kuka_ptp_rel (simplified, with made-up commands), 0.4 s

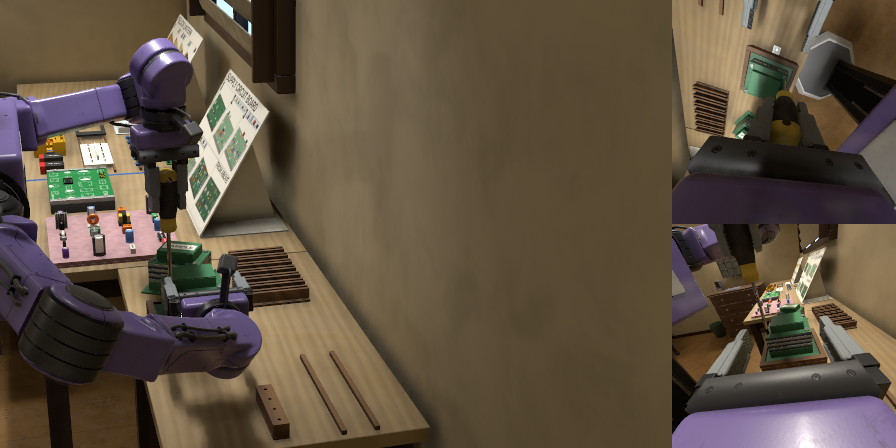R joints 81 76 68 122 22 -52 68, 380 -99 922, 2 100 0, 100 -2 0, 94. L joints 95 16 111 110 -24 -140 -110, 341 -18 1033, 0 0 -100, -99 -15 0, 31. Torso joints 676. Base. Camera 120 -1618 1591, 28 90 -35, 96 -29 2

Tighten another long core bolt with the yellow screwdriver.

R: PTP_REL {A1 -0.03, A2 -0.05, A3 0.00, A4 -0.08, A5 0.04, A6 -0.05, A7 -0.02}
L: PTP_REL {A1 9.88, A2 2.57, A3 -8.27, A4 -0.38, A5 -2.44, A6 13.82, A7 29.53}
L: GRIP(0.0)
